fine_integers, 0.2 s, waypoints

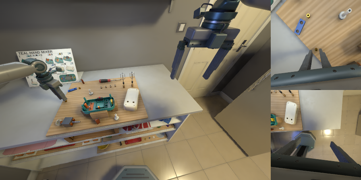R 451 -224 1194, 0 0 -100, 0 -100 0, 128. L 571 528 914, 0 0 -100, -35 -94 0, 30. Base. Camera 137 1 1408, 73 0 -69, 0 -100 0
45122,-22370,119384,31407,-19,-35,12800,57141,52800,91371,30884,-5515,43,2981,0,0,0

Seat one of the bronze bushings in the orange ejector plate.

45141,-22454,119358,31415,-18,-23,12800,57366,52439,90135,30912,-5298,30,2981,52,27,-2
